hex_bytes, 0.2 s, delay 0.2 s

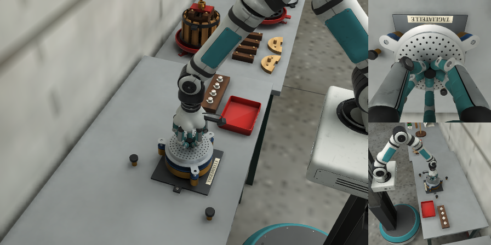R 31 885 834, 0 100 0, -96 0 -29, 16, tips 0 -15 145, 15 -5 146, 10 13 146, -10 13 146, -14 -5 146. Base. Camera 1010, 1 69 72, 100 -2 0

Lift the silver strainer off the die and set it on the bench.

7178686FC800800800FF8800800800800800800800800800800800800800800800800800800
